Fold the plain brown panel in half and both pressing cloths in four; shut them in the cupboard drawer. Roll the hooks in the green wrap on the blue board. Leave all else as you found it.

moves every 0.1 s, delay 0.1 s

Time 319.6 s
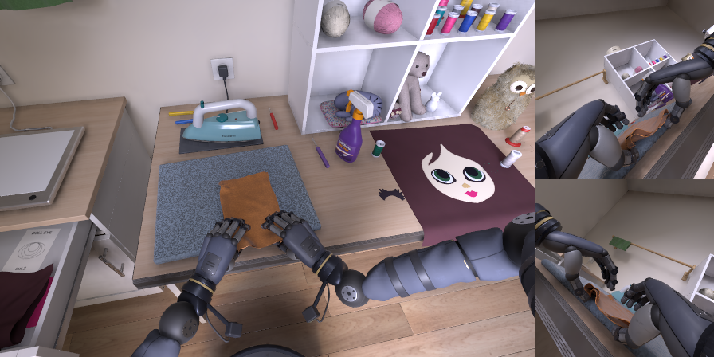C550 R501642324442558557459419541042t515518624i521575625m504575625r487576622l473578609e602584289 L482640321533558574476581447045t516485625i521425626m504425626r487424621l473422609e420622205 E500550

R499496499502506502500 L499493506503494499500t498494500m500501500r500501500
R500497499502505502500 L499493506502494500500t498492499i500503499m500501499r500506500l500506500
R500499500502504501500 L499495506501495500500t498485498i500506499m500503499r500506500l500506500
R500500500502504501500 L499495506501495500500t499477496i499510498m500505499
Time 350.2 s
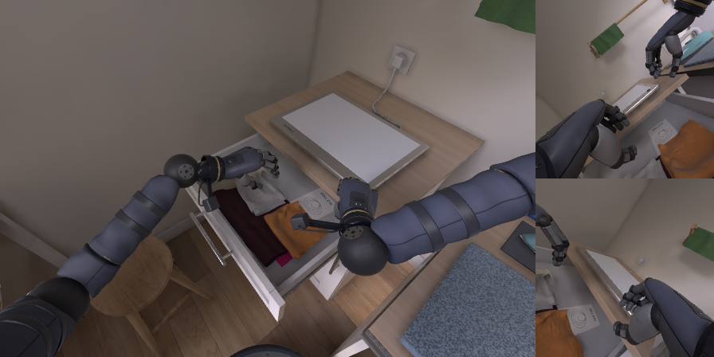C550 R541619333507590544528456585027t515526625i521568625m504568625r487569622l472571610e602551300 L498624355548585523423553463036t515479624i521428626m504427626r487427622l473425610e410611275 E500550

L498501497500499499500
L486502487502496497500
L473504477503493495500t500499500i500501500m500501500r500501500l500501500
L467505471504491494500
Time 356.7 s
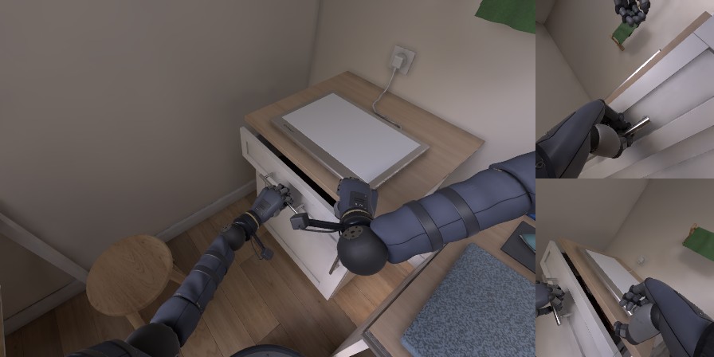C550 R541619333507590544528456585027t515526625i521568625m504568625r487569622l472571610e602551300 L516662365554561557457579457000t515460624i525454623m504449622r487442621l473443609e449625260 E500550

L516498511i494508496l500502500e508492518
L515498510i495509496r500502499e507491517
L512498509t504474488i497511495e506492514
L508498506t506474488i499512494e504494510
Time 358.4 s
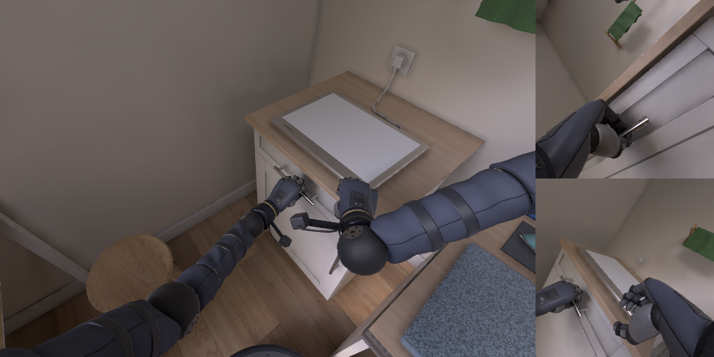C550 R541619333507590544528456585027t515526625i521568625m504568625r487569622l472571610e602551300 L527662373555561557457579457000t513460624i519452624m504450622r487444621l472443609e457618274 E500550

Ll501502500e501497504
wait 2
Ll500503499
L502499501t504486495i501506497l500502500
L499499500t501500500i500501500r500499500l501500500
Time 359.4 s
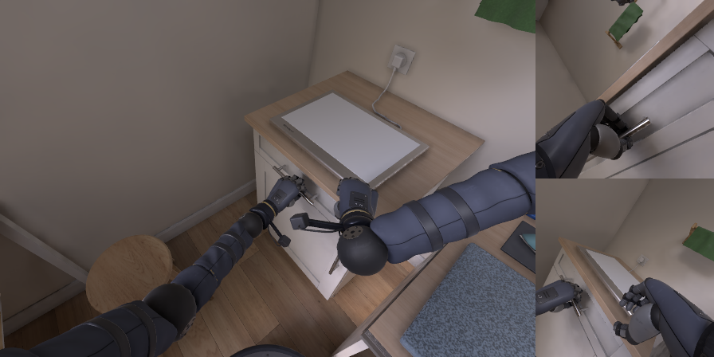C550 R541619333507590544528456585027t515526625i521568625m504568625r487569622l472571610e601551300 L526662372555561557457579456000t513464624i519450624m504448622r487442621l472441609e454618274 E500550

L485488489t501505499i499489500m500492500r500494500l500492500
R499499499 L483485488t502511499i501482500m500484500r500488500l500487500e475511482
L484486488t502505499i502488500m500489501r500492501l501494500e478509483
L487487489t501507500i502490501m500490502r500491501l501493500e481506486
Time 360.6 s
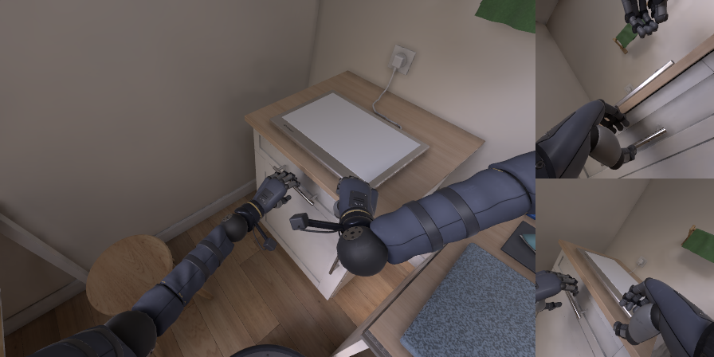C550 R540617334507587548526452584028t515525625i521569625m504569625r487569622l472571610e601551300 L515648365555560559459580457035t515478624i521428625m504428625r487427622l473425609e436625262 E500550

R490479505512496496500r500502500e495505503 L483465492505495496500i500498500m500498500
R490480505512496496500t500497500i500503500m500503500r500503500l500503500e497510501 L483465492505495495500t500503500i500497500m500497500r500497500l500497500
R491481506512496497500e497511500 L484466493505494495500m500498500
R491482506512496497500t500497500i500503500m500502500r500502500l500502500e499510500 L483467493505494496500t500502500i500498500m500498500l500498500
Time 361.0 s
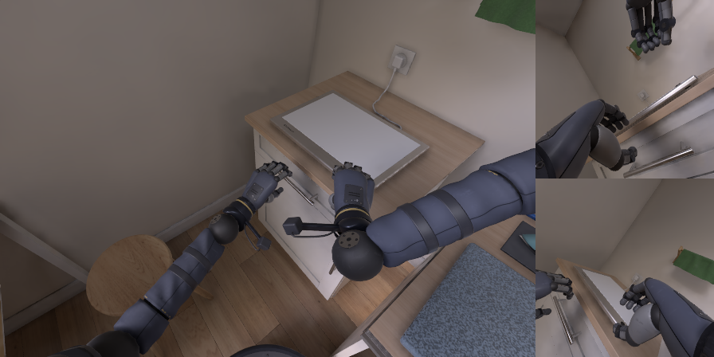C550 R537609337508578562519438576034t515522625i521571625m504572625r487572622l472574610e600553301 L509635362554553566467585459041t515481624i521425625m504425625r487424622l473423609e432626256 E500550

R492484507513495498500e503509498 L481469494506493497500
R493485507513494499500t500497500i500502500m500502500r500502500l500502500e506510495 L481471494507493497500t500502500i500499500m500499500r500499500l500498500
R494487507513494500500e507511494 L482472494507493497500i500499500m500499500
R494487508513494500500t500498500i500502500m500503500r500503500l500503500e506511494 L482472494507493497500i500498500m500498500r500498500
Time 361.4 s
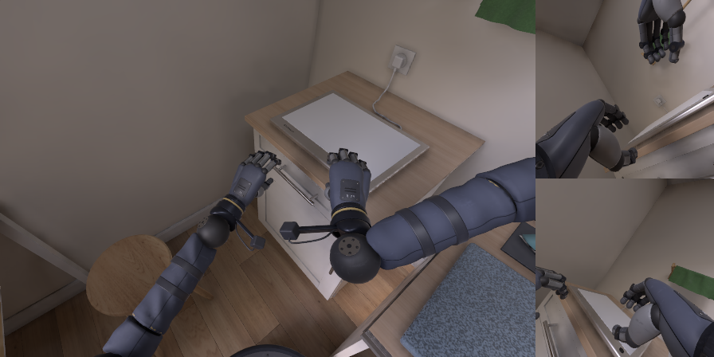C550 R533601340505566575512425565039t515519625i521574625m504574625r487574622l472576610e600556301 L501622360549544575475590464044t514483624i521424625m504424625r487423622l473421609e431628248 E500550

R494486508513494500500e508510493 L481472495507493496500
R493486508513494499500t501498500i500502500m500502500r500502500l500502500e508510493 L481473495507493497500t501502500r500498500l500499500
R494487508513494499500e506510493 L481472495507492497500i500499500
R494488508513494500500t500497500i500502500m500502500r500502500l500502499e506510493 L481472494507492497500i500498500m500499500r500498500l500498500
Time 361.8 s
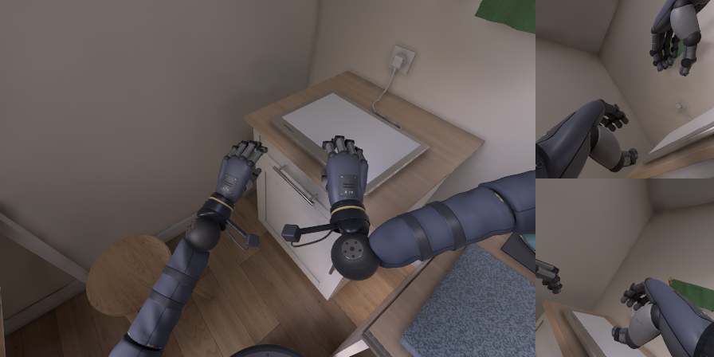C550 R530595344499550587506414550043t515518625i521576625m504576625r487577622l472579610e603561298 L492609358542534584482594471047t515484624i521422625m504422625r487422622l473420609e434629241 E500550

R494487508513494500500t500498500e507509493 L482472494507493497500
R494486508512494499500t500497500i500503500m500502500r500503500l500503500e506508493 L482472495507493497500t500502500m500498500l500498500
R493486508512494499500i500502500m500502500l500502500e505509493 L481472495507493496500i500499500
R493487508513494500500t500498500i500503500m500502500r500502500l500502500e503507496 L481472495507492496500i500499500m500498500r500498500l500498500
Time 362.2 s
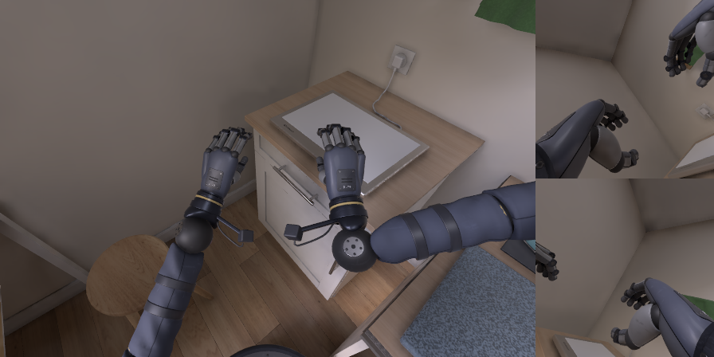C550 R527588348491533594502406534048t515515625i521579625m504579625r487579622l472582609e605565295 L484597356534523591490597479050t515486624i521420625m504420625r487420622l473418609e440630236 E500550

R494487508513494500500m500502500 L482472495507492497500i500499500
R494486509513494500500t500498500i500502500m500502500r500502500l500502500 L482472495507493497500t500502500i500498500m500498500
R493486509513494499500 L481472495507493497500e510499498
R495490506510495499500 L485479496505494498500e506499499
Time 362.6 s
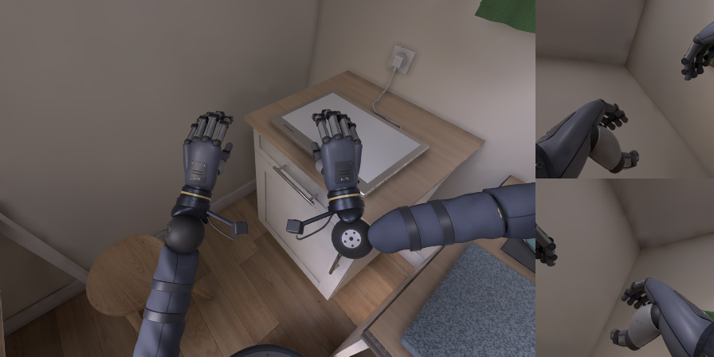C550 R524582352483515597499401515053t515513625i521581625m504581625r487581622l472584609e606566294 L475584354525512596496599488054t515487624i521419625m504418625r487418622l473416609e447630233 E500550

R497496503 L493490498
L499497499
hold
L500500500
B503500502
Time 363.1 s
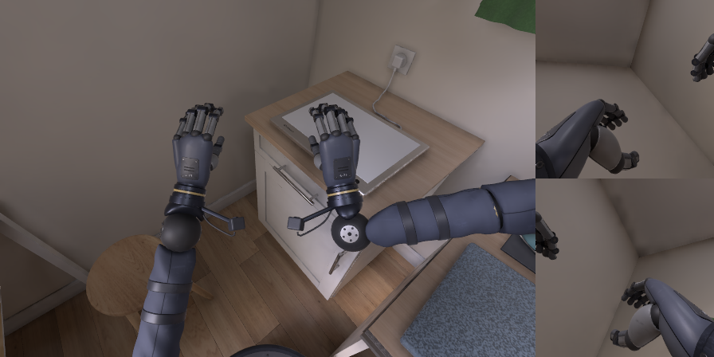C550 R523580353480509598498400509054t515512625i521581625m504581625r487582622l472584609e605565295 L473580353521509597498600491055t515488624i521418625m504418625r487418622l473416609e448630233 E500550

B508500508
B512500513
hold
R500500501 B503500510
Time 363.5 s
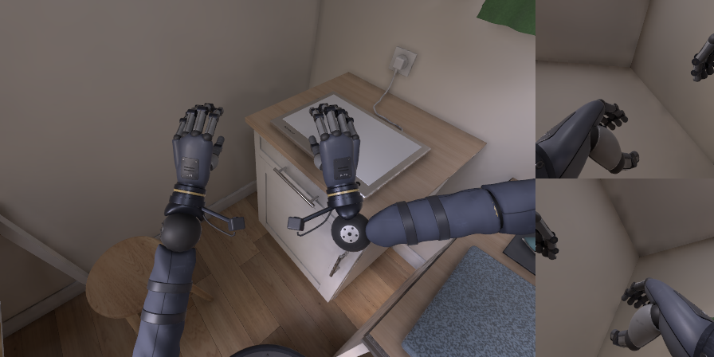C550 R523580353480509598498400509054t515512625i521581625m504581625r487582622l472584609e605565296 L473580353521509597498600491055t515488624i521418625m504418625r487418622l473416609e448630233 E500550

B501500503
B502500500
B503500501
B504500503
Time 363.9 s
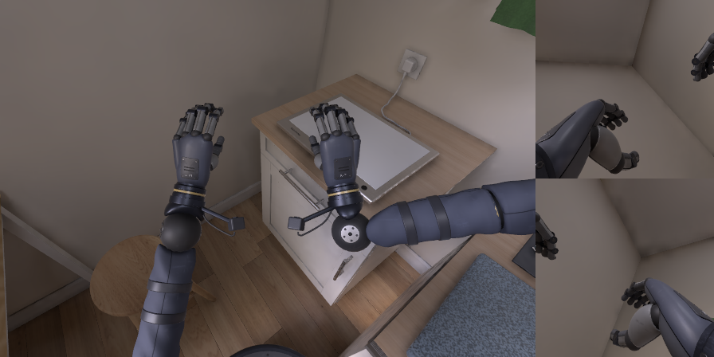C550 R523579353480509598498400508054t515512625i521581625m504581625r487582622l472584609e605565296 L473580353521509597498600492055t515488624i521418625m504418625r487418622l473416609e448630233 E500550

B505500504
B506500506
B507500508
B508500509
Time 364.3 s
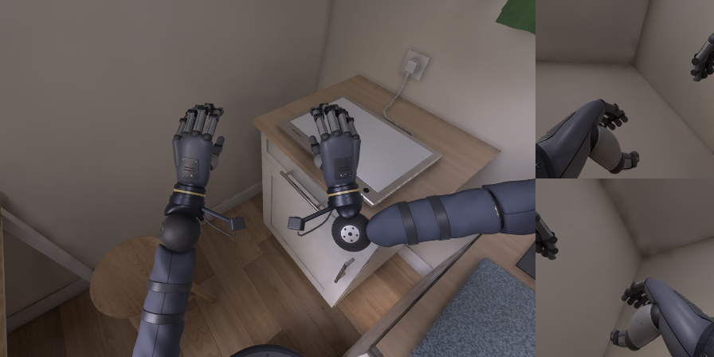C550 R523580353480509598498400509054t515512625i521581625m504581625r487582622l472584609e605565295 L473580353521509597498600491055t515488624i521418625m504418625r487418622l473416609e448630233 E500550

B508500509
B509500510
B509500510
B510500511
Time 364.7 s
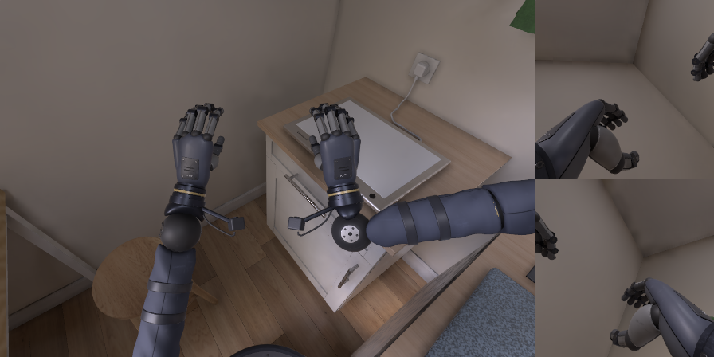C550 R523580353480509598498400509054t515512625i521581625m504581625r487582622l472584609e605565295 L473580353521509597498600491055t515488624i521418625m504418625r487418622l473416609e448630232 E500550

B510500511
B511500512
B511500512
B511500513
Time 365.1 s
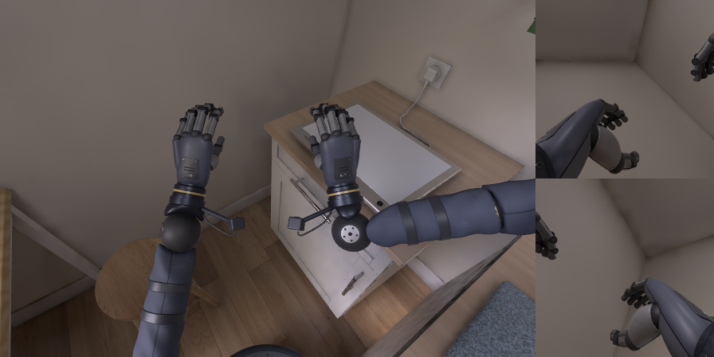C550 R523580353480509598498400509054t515512625i521581625m504581625r487582622l472584609e605565295 L473580353521509597498600491055t515488624i521418625m504418625r487418622l473416609e448630233 E500550

B511500513
B511500513
B511500512
B510500512
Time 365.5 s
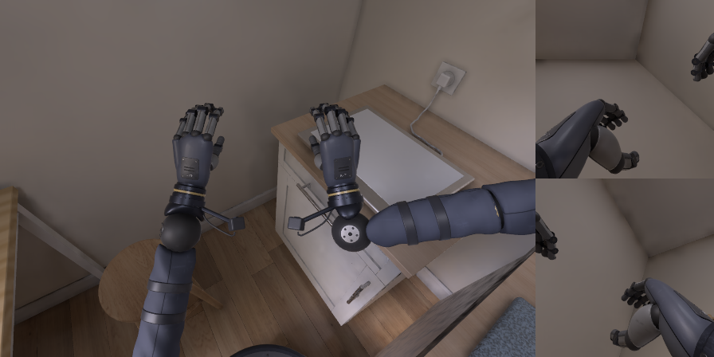C550 R523580353480509598498400509054t515512625i521581625m504581625r487582622l472584609e605565295 L473580353521509597498600491055t515488624i521418625m504418625r487418622l473416609e448630233 E500550

B510501512
B510501511
B510501510
B510500509
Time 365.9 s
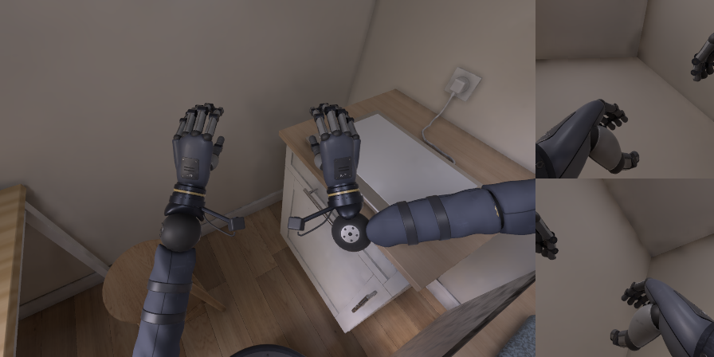C550 R523580353480509598498400509054t515512625i521581625m504581625r487582622l472584609e605565295 L473580353521509597498600491055t515488624i521418625m504418625r487418622l473416609e448630233 E500550

B509500509
B508500508
B507500507
B507500506
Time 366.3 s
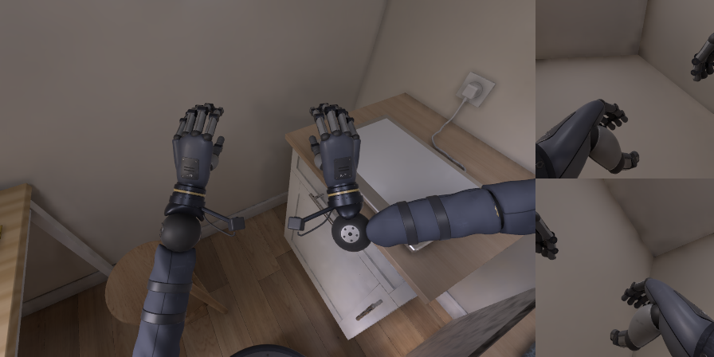C550 R523580353480509598498400509054t515512625i521581625m504581625r487582622l472584609e605565295 L473580353521509597498600491055t515488624i521418625m504418625r487418622l473416609e448630232 E500550

B506500505
B505500505
B504500503
B503500502
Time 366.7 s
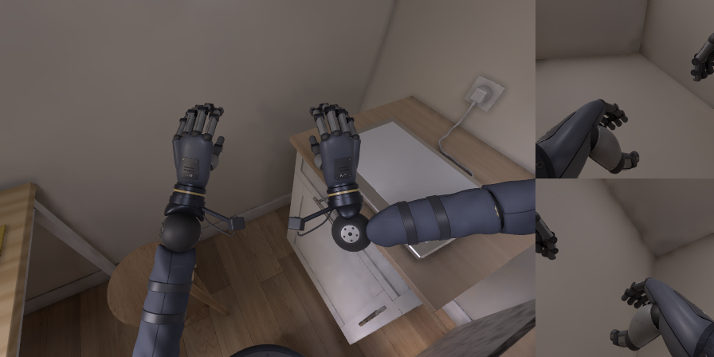C550 R523580353480509598498400509054t515512625i521581625m504581625r487582622l472584609e605565295 L473580353521509597498600491055t515488624i521418625m504418625r487418622l473416609e448630232 E500550

B502500501
B502500501
hold
hold
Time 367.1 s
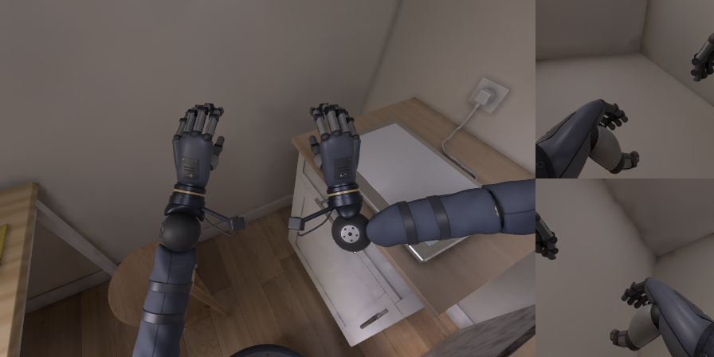C550 R523580353480509598498400509054t515512625i521581625m504581625r487582622l472584609e605565295 L473580353521509597498600491055t515488624i521418625m504418625r487418622l473416609e448630233 E500550

hold
hold
B500500500
hold
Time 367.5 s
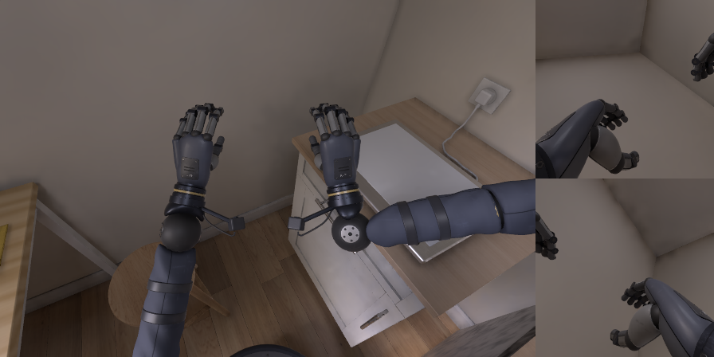C550 R523580353480509598498400509054t515512625i521581625m504581625r487582622l472584609e605565295 L473580353521509597498600491055t515488624i521418625m504418625r487418622l473416609e448630233 E500550

hold
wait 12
E500495
E500474
E500444
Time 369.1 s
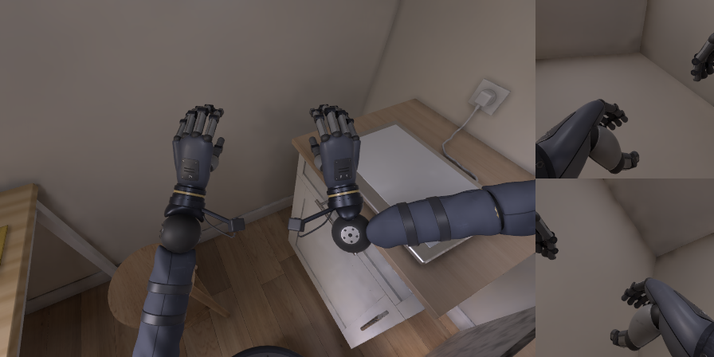C549 R523580353480509598498400509054t515512625i521581625m504581625r487582622l472584609e605565295 L473580353521509597498600491055t515488624i521418625m504418625r487418622l473416609e448630232 E500549

E500417
E500409
E500423
hold
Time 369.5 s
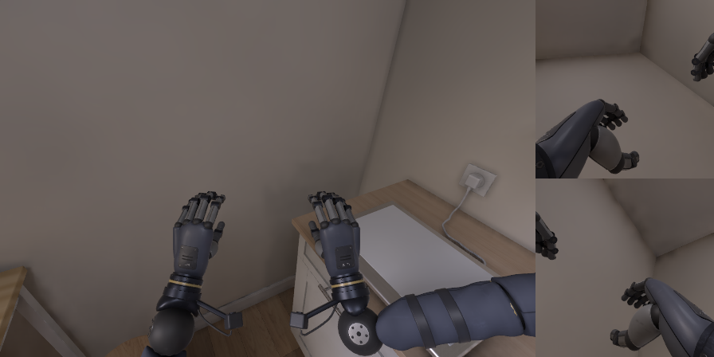C531 R523588348480509598498400509054t515512625i521581625m504581625r487582622l472584609e605574290 L473588349521509597498600491055t515488624i521418625m504418625r487418622l473416609e448638228 E500531

hold
hold
hold
hold
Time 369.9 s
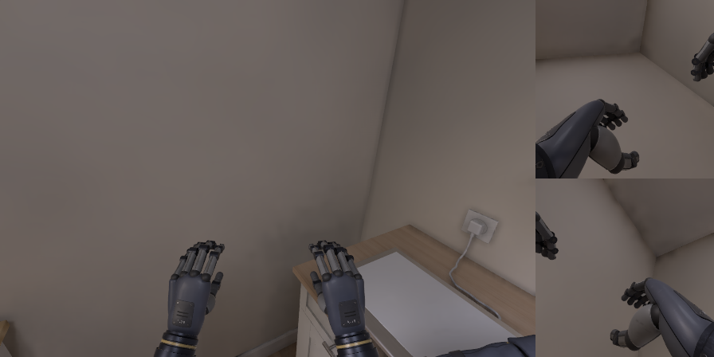C524 R523591347480509598498400509054t515512625i521581625m504581625r487582622l472584609e605577289 L473591348522509597498600491055t515488624i521418625m504418625r487418622l473416609e448641227 E500524

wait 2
E497505
E486526
E468558
E449591
E435616
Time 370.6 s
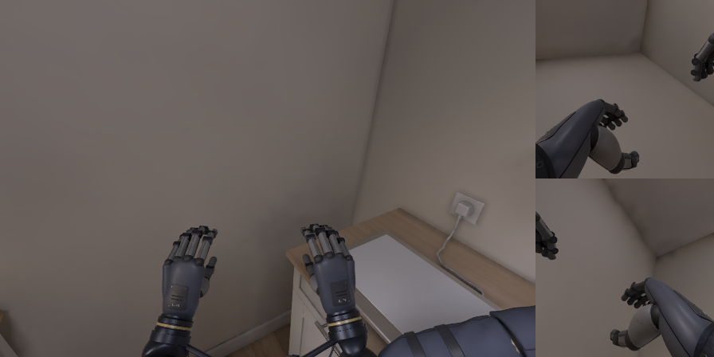C529 R517589349475509596497400509054t515512625i521581625m504581625r487582622l472584609e602574295 L467589347517509598498600491055t515488624i521418625m504418625r487418622l473416609e448639226 E497529

E430625
E435616
E450591
E470555
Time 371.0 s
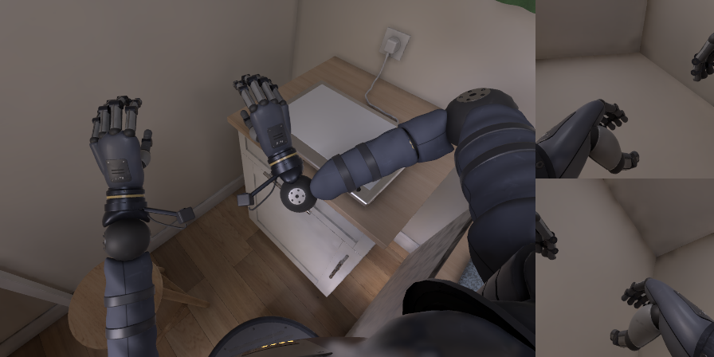C558 R481577357449509586495400508054t515512625i521581625m504581625r487582622l472584609e578562329 L433577341488509599501600491055t515488624i521418625m504418625r487418622l473416609e449627219 E481558

hold
hold
hold
hold
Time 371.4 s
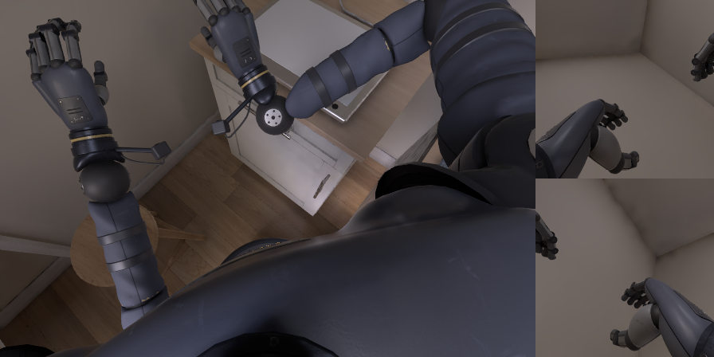C568 R468573359441509580494400507054t515512625i521581625m504581625r487582622l472584609e567559341 L422574337478509597502600491055t515488624i521418625m504418625r487418622l473416609e451624218 E475569

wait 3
B500500504
B500500508
B500500510
B500500507
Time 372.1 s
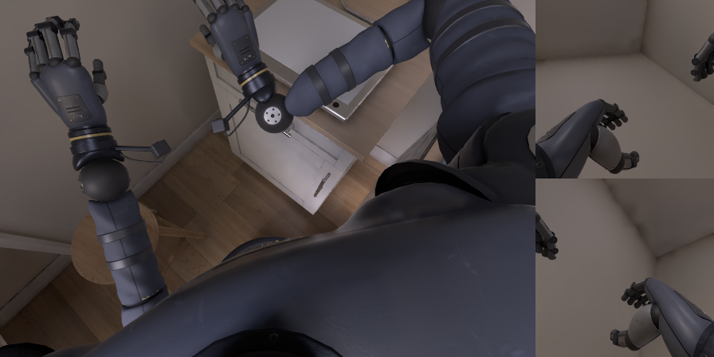C569 R468573359440509580494400507054t515512625i521581625m504581625r487582622l472584609e567559341 L422574337478509597502600491055t515488624i521418625m504418625r487418622l473416609e451624218 E475569

hold
hold
hold
hold
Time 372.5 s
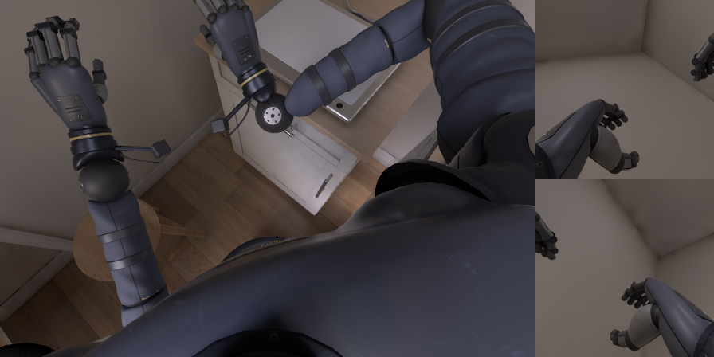C569 R468573359440509580494400507054t515512625i521581625m504581625r487582622l472584609e567559341 L422574337478509597502600491055t515488624i521418625m504418625r487418622l473416609e451624218 E475569

hold
hold
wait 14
E506489
E520463
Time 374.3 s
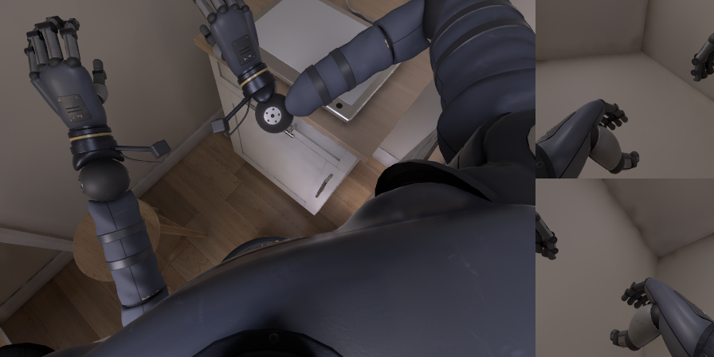C569 R468573359440509580494400507054t515512625i521581625m504581625r487582622l472584609e567559341 L422574337478509597502600491055t515488624i521418625m504418625r487418622l473416609e451624218 E475569

E540428
E557397
E568378
E569376
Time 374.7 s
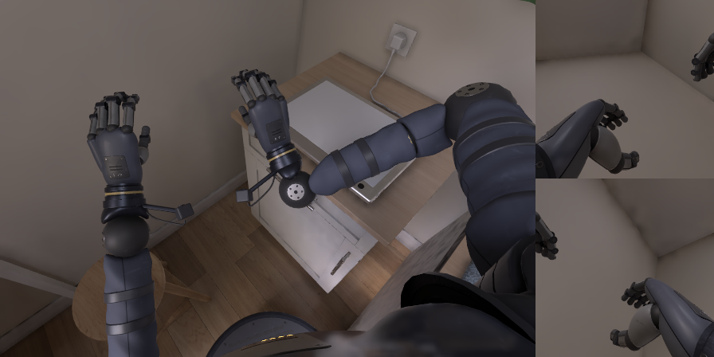C551 R489579356455509589496400508054t515512625i521581625m504581625r487582622l472584609e584565321 L441579342495509599500600491055t515488624i521418625m504418625r487418622l473416609e449629220 E485551

E561392
E543423
hold
hold
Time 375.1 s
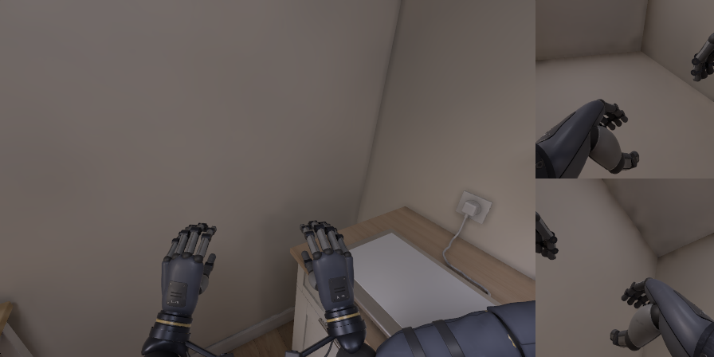C526 R521590348478509597498400509054t515512625i521581625m504581625r487582622l472584609e604576292 L470590347520509598498600491055t515488624i521418625m504418625r487418622l473416609e448640227 E499526

hold
hold
hold
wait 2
B495500500
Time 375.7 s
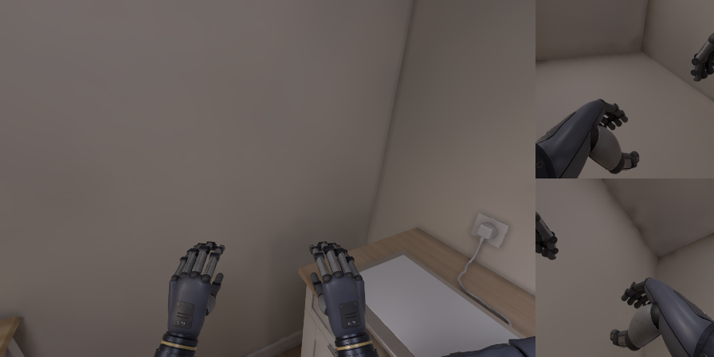C524 R524591347480509598498400509054t515512625i521581625m504581625r487582622l472584609e605577289 L473592348522509597498600491055t515488624i521418625m504418625r487418622l473416609e448642227 E500524

B483500500
B469500500
B460500499
B462500499
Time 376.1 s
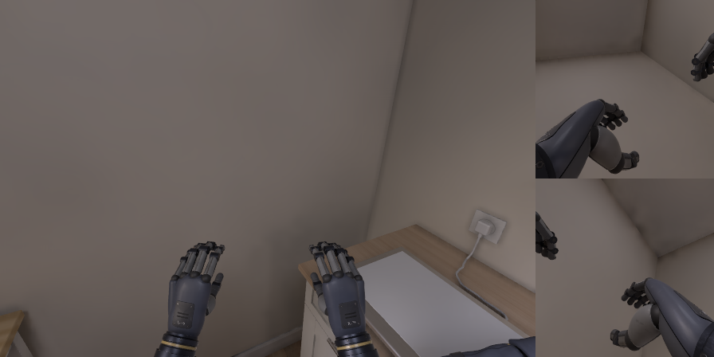C524 R524592347480509598498400509054t515512625i521581625m504581625r487582622l472584609e605577288 L473592347522509597498600491055t515488624i521418625m504418625r487418622l473416609e448641226 E500524

B475500499
B492500502
B501500511
B502500525
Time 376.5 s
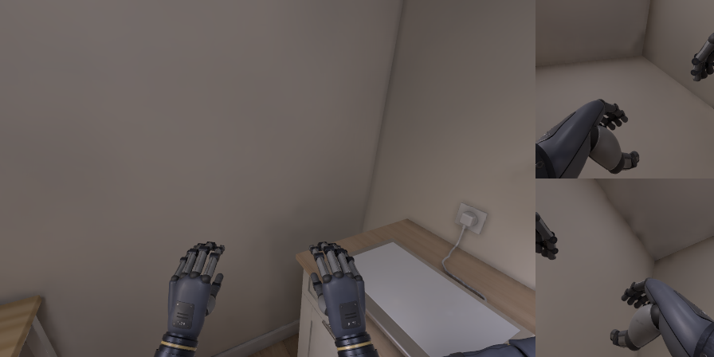C524 R524591348480508598498400508054t515512625i521581625m504581625r487582622l472584609e605577291 L473591348522508597498600492055t515488624i521418625m504418625r487418622l473416609e448642229 E500524

B500500539
R497497496 L497498496 B500500550
B500500560
L499501501 B500500568
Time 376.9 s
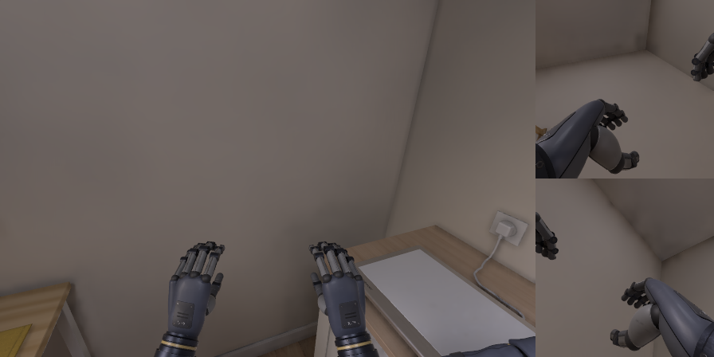C524 R523591348480509598498400508054t515512625i521581625m504581625r487582622l472584609e605577290 L473591348522509597498600492055t515488624i521418625m504418625r487418622l473416609e448642228 E500524

B500500573
B500500576
R499499499 B500500576
B500500575
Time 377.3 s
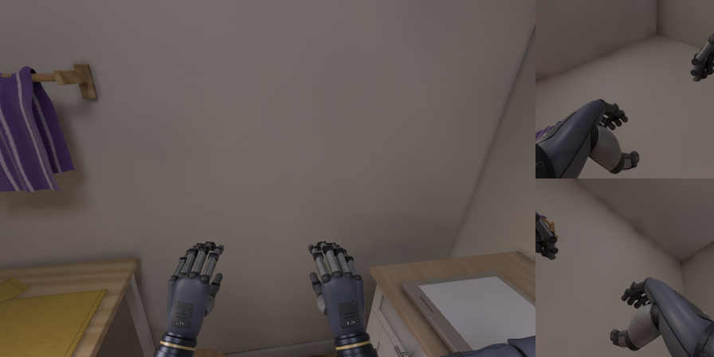C524 R523591347480509598498400509054t515512625i521581625m504581625r487582622l472584609e605577289 L473592348522509597498600491055t515488624i521418625m504418625r487418622l473416609e448642227 E500524

B500500570
B500500563
B500500553
B500500543
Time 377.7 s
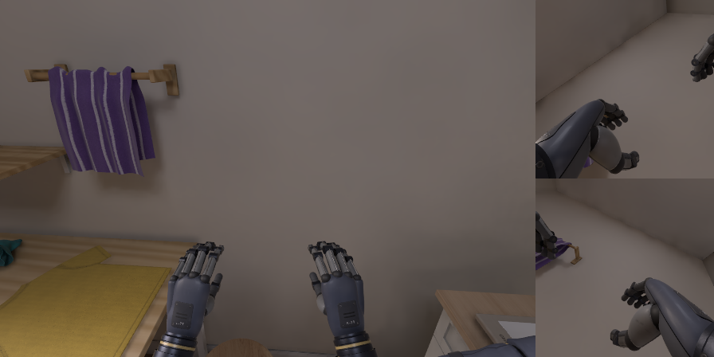C524 R523591348480509598498400509054t515512625i521581625m504581625r487582622l472584609e605577289 L473592348522509597498600491055t515488624i521418625m504418625r487418622l473416609e448642227 E500524

R501500499 B500500530
B500500517
R502500499 L502500500 B504500505
B515500500
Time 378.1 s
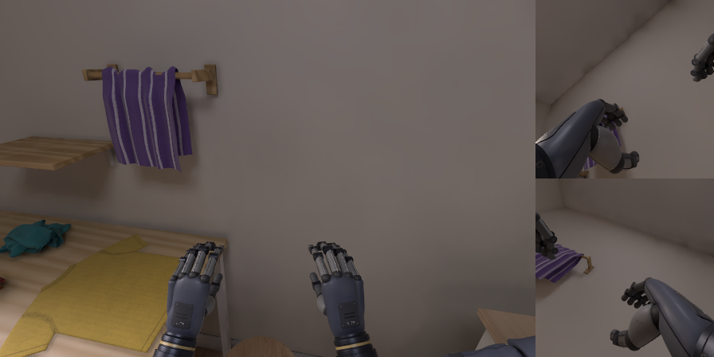C524 R523591347480509598498400509054t515512625i521581625m504581625r487582622l472584609e605577289 L473592348522509597498600491055t515488624i521418625m504418625r487418622l473416609e448642227 E500524

B530500499
L500502505 B540500500
R500503506 B541500500
B531500501
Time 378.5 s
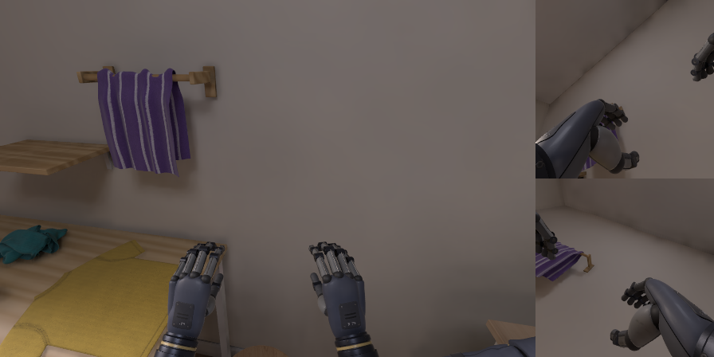C524 R523591347480509598498400509054t515512625i521581625m504581625r487582622l472584609e605577290 L473591348522509597498600491055t515488624i521418625m504418625r487418622l473416609e448642228 E500524

B514500500
B502500497
B500500491
B502500484
